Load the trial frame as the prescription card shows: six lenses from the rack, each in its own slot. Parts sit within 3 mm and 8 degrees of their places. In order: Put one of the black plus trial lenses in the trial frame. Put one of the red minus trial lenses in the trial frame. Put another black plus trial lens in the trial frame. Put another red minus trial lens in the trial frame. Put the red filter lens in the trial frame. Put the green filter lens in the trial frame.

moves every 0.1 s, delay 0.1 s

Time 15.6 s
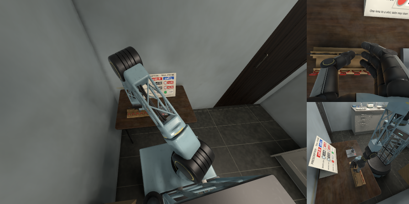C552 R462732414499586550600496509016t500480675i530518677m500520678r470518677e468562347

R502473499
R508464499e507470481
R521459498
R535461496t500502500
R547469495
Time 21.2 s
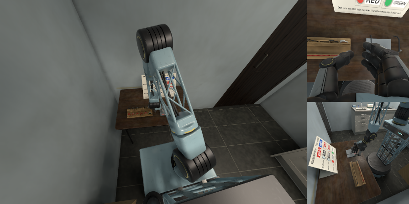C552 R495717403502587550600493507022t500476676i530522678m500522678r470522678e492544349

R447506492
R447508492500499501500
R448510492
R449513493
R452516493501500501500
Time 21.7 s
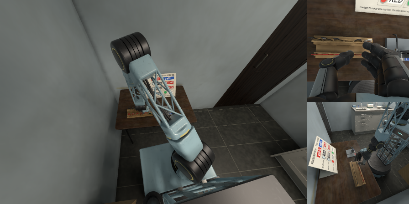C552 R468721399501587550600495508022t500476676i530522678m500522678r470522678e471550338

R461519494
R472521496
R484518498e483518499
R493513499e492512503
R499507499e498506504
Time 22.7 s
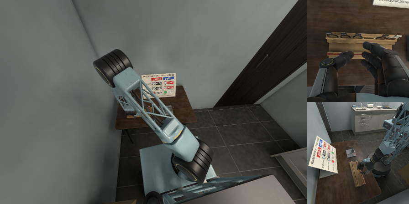C552 R452732396500586550600495508022t500476676i530522678m500522678r470522678e459560336

R501508500
R501511500
R501511500500499500500
R500510500
R501508500t500501500i500498500m500498500r500498500
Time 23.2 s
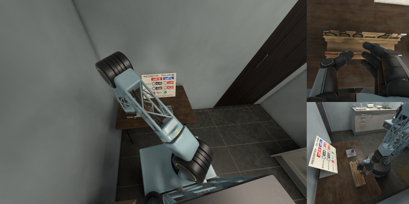C552 R453737396500586550599495509022t500476676i530522678m500522678r470522678e459564340

R500505500t500505500i500495500m500495500r500495500
Rt500502499i500498499m500498499r500498499
Rt500501500i500499500m500499500r500499500
Ri500499500m500499500r500499500
Rt500503500i500498500m500497500r500498500
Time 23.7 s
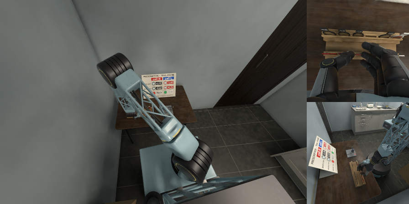C552 R453738396500586550599495509018t500478676i530519678m500520678r470519678e458565340

Rt500504499i500497499m500497499r500497499
hold
R500498500t500504499m500497499
R500494500m500496499
R501486500t500503499
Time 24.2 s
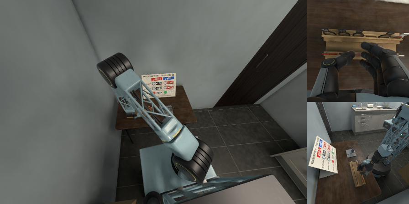C552 R452737396499586550599495509016t500480675i530516677m500519678r470516677e459565340

R501476500
R506468501
R516462502
R528462504e526465491
R539466506e534467499
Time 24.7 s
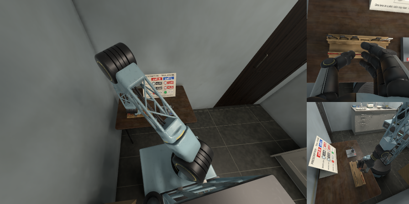C552 R459721397499586551599495509016t500480675i530516677m500519678r470516677e467550334

R545473507e540472508
R550479507e543477514
R552483507e544481515
R552487507499500500500e545484516
R553490507
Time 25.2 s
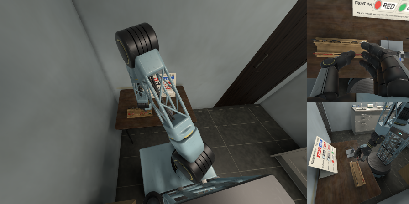C552 R483710401499586550599495509016t500480675i530516677m500519678r470516677e489538341

R554492508
R554493508
R554495507
R554497507
R554499507
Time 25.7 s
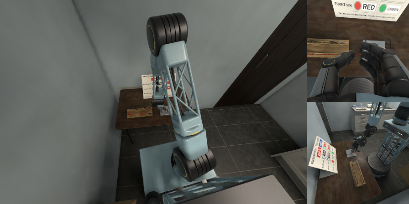C552 R511707404499587550599495509016t500480675i530516677m500519678r470516677e513534349

R554501507e544500512
R553503508
R549505507
R542507506
R532508504
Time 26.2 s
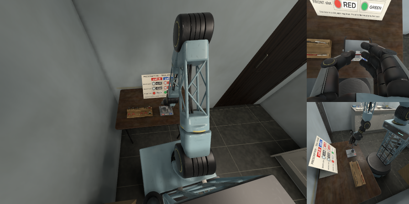C552 R536709408499587550599495509016t500480675i530516677m500519678r470516677e535536355

R520508502
R510507501
R503504500
R501501500
hold
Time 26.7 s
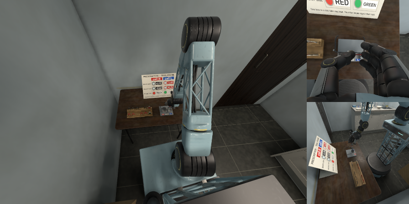C552 R542712409499587550599495509016t500480675i530516677m500519678r470516677e541538357

hold
R500505500500501499500
R499510500500501498500
R499519499501502497500
R499524499501502497500
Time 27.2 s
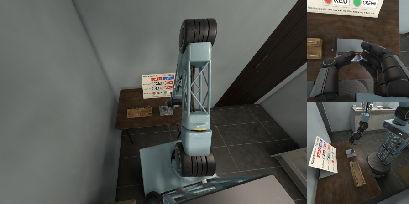C552 R542716409502586550599493508016t500480675i530516677m500519678r470516677e537542361

R499524500
R500519501
R501515499e493515511
R501511499e493512509
R499508500500500499500e496508506
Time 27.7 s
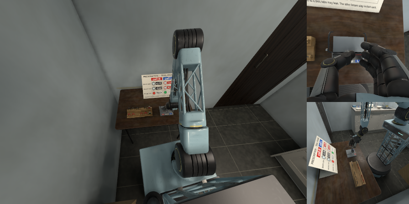C552 R542726409504586551599492507016t500480675i530516677m500519678r470516677e533551368

R500506500e499506504
Re499503502
hold
R500500500
hold
Rt500501500m500496499
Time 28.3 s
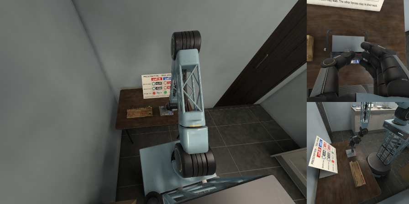C552 R542727409504586551599491507016t500480675i530516677m500519678r470515677e533553369

Rm500499500
Rt500499500m500501500
Ri500501500r500501500
Rt500499500i500502500m500501500r500502500
Rt500499500m500501500
Rt500496500i500504500m500503500r500504500
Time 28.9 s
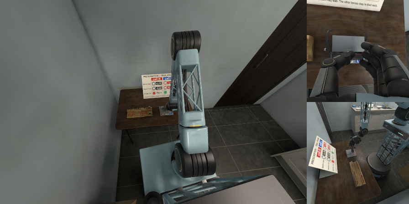C552 R542727409504586551599491507019t500479676i530518677m500521679r470516677e533553369

Rm500503500r500505500
Ri500503500m500503500r500505501
Rr500505501
R500499500r500505501
R500495500r500505501
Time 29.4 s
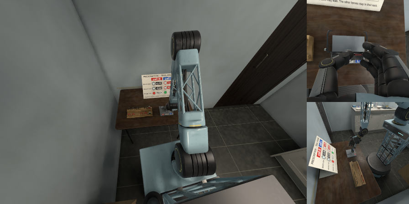C552 R542727409504586551599491507025t500476676i530521677m500524679r470520676e533552369

R499489500r500505501
R493480500r500501501
R484476500i500501500
R468478501t500499500i500502500m500499499
R454484502t500501500i500500501m500497499
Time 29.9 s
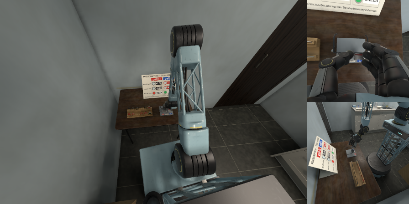C552 R535718409504586551599491507026t500475676i530522677m500524679r470523678e527544362

R445489502501500501500i500501501m500498499
R443492502502500501500t500504499i500499500m500497499r500499500e452497484
R444496501503500501500t500499500i500501500m500500501r500501500
R443498501503499501500t500502500i500498500m500499500r500499500
R443500501503499501500t500499500i500499500
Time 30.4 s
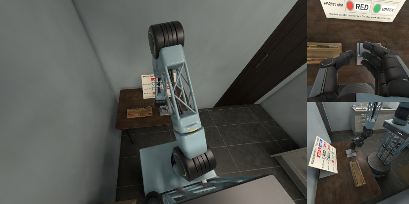C552 R507714410503584553599493507022t500477675i530522678m500522678r470523678e505542354

R444500501503499501500t500501500i500499500r500499500
R443502501503499501500t500499500
R443503501503500501500e455510482
R444505501503500501500e455512481
R443505501503499501500e458514482
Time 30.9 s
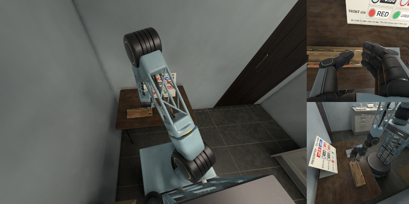C552 R478716410501582557600494507022t500476675i530521678m500521678r470522678e483546345

R443506501504499501500e460515482
R445509501503499501500e460518482
R445512501503499501500e461520482
R447514501e463522483
R456516501501500501500e468523486
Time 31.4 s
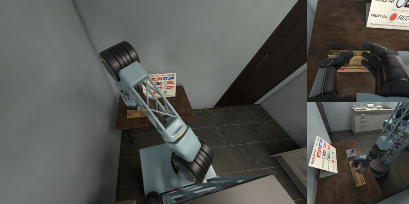C552 R449721411499579561600495508022t500476675i530521678m500521678r470522678e463556336

R466517501e474522491
R479516500
R490513500
R497507500
hold
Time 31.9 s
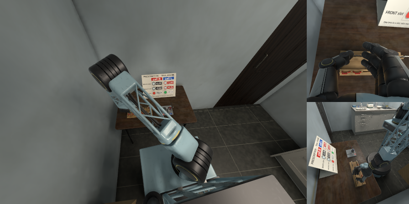C552 R439728411498579561600496508022t500476675i530521678m500521678r470522678e454564334

hold
hold
R501504500
R502508500
R502511500
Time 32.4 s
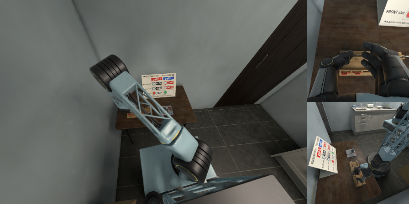C552 R439730411498579561600496508022t500476675i530521678m500521678r470522678e454565335

R501511500
R501510500
R501508500t500501500i500499500m500499500r500499500
R500504500t500504500i500495500m500496500r500496500
R500502500
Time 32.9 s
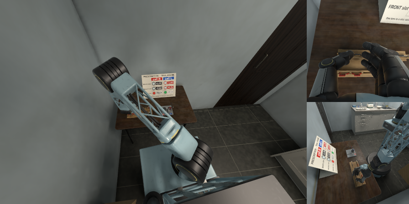C552 R440734411498579561600496508020t500477675i530520678m500520678r470521678e454569338

Rt500504500m500496500r500496500
Rt500501500i500501500m500500499r500501500
Rt500502499i500500499m500499499r500500499
hold
R500499500t500503499i500498500m500496500r500498500
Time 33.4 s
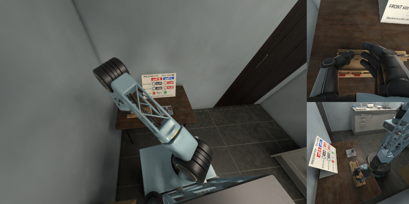C552 R440734411498579561600496508017t500480675i530517677m500519678r470518677e454569338

R500494500
R500487500
R502476500
R506468500
R518462499
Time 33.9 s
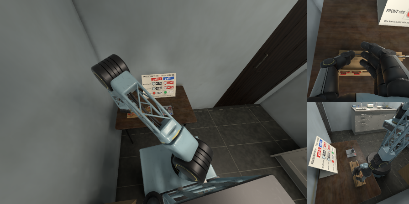C552 R441726411498579561600496508016t500480675i530516678m500519679r470517678e457562335

R531462498
R544467497e533465500
R550474497
R554481496
R556486496
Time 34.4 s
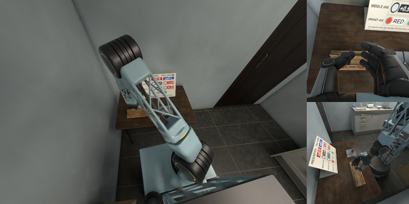C552 R462710409498579561600496508016t500480675i530516678m500519679r470517678e474545336

R557490496
R557493496
R558496496
R558497496e539493516
R558499495
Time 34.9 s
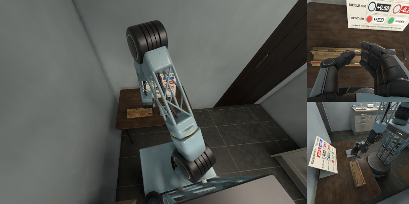C552 R491706407498579562600496508016t500480675i530516678m500519679r470517678e496538345

R557501495
R558504496
R556506496
R548509496m500495498e532507518
R539510496e524510517
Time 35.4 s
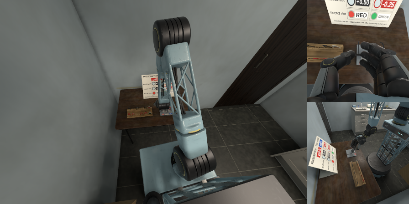C552 R519709405498579561600496508016t500480675i530516678m500519679r470517678e516539355

R525511498e516511515
R515510499e510510512
R506506500e503506506
Re500502502
hold
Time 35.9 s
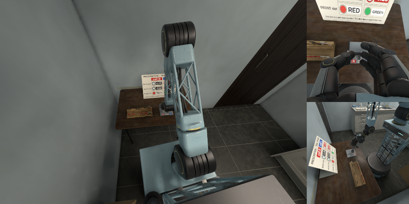C552 R527712405498579561600496508016t500480675i530516678m500518678r470517678e521543360

hold
R500505500500501499500
R499510500500501498500
R499518500500502497500
R499524500501502497500
R499524500
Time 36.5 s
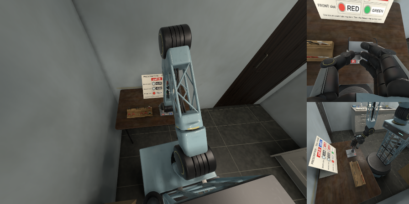C552 R526718405501579562600493506016t500480675i530516678m500518678r470517678e516550365

R500520500500500499500
R500515500
R500512499
R500508500
R501505499
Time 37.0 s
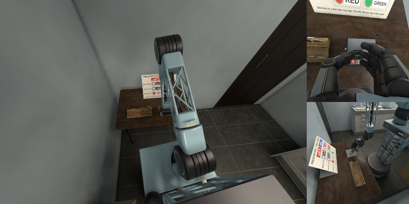C552 R526727405503579562600492506016t500480675i530516678m500518678r470517678e514558370

R500503500
R500501500
hold
hold
Rm500497499
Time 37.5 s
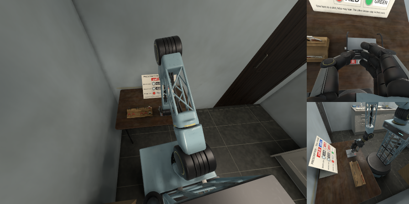C552 R526728405502579562600492506015t500480675i530516678m500518678r470517677e514559370

Rt500501500m500499500
Rt500499500m500501500
Ri500501500r500501500
Rt500499500i500502500m500501500r500502500
Rt500498500m500501500
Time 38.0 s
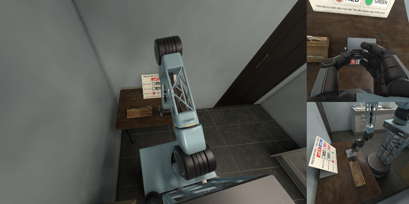C552 R526728405503579562600492506018t500479675i530516678m500520678r470517677e514559370

Rt500496500i500504500m500503500r500505500
Rr500506501
Rt500498500r500506501
Rr500506501
hold
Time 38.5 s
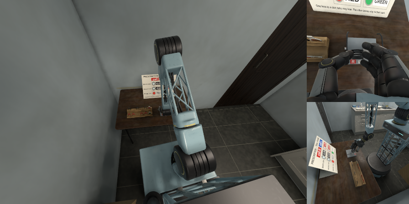C552 R526728405503579562600492506024t500475676i530520678m500523678r470520677e514559370

R500495500r500505501
R499489500
R495480500i500501500m500501500
R487475498i500503500r500500501
R471476497t500499500r500499500e477476473
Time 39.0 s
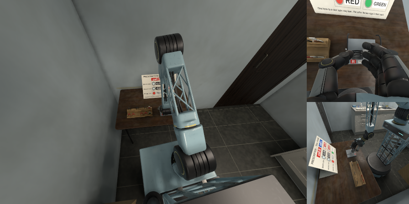C552 R525722405503579562600492506025t500475676i530521678m500523678r470524678e514551365

R456482495t500501500i500500501m500498499r500499500
R447489495i500499500m500499500
R445493494500500500500t500503499i500498499m500497499r500498499
R445496494t500499500i500499500m500501500r500500501
R444498494500500501500t500502500i500498500m500499500r500499500
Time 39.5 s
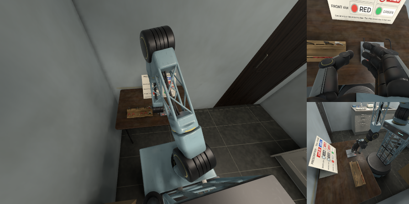C552 R502715402502579562600492506022t500477675i530521678m500522678r470523678e495545352

R444500494500499501500t500503500i500498500m500499500r500498500e462502478
R445502494t500500501i500501500m500499500r500498500e462504477
R445503494500499501500e463506478
R445504494e466507479
R445506495t500499500e466509480
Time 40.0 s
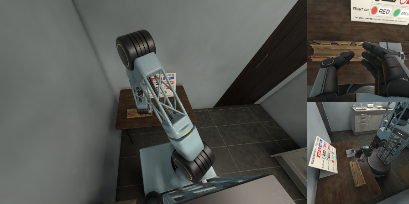C552 R473715399500579562600494507021t500477676i530521678m500521678r470522678e477547341

R446508494500500501500e467512480
R446510494e467514481
R447512494500499501500e468517482
R448516494e468521484
R451519494500499501500e470524487
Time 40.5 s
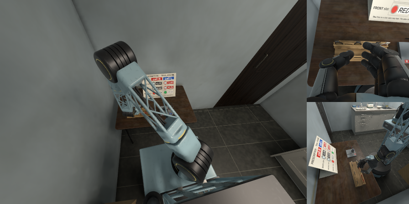C552 R445721396499579561600495508022t500476676i530522678m500521678r470522678e459555331

R461522495e474525492
R472523497
R485520499
R493514499
R499507499
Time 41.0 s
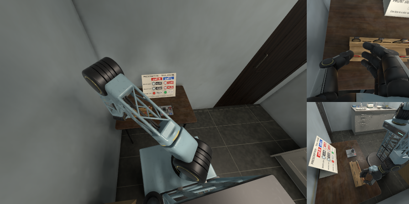C552 R430731394499579561600495508022t500476676i530522678m500521678r470522678e450566329

hold
hold
R500504500
R501508500
R501511500
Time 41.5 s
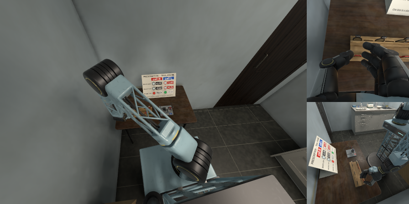C552 R430733394498579561600496508022t500476676i530522678m500521678r470522678e449568330

R501511500
R500510500
R500508500t500502500i500498500m500499500r500498500
Rt500505500i500495500m500496500r500495500
R501502500
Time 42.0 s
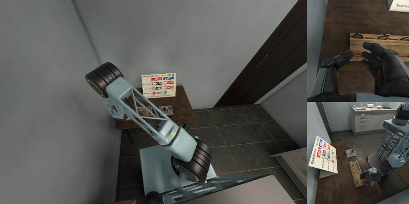C552 R430738393498579561600496508021t500477676i530521678m500521678r470521678e448571332

Rt500502500i500499500m500499500r500498500
Rt500504498i500499499m500498499r500498499
Rr500499499
Rt500504498i500498499m500496499r500498499
R500499500t500503499
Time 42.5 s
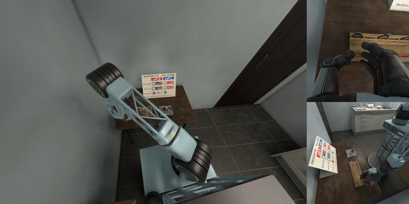C552 R430739394498579561600496508016t500481675i530517677m500520678r470516677e448572332

R500495500i500499500m500495499
R500489500
R501479500
R504470500
R513462502
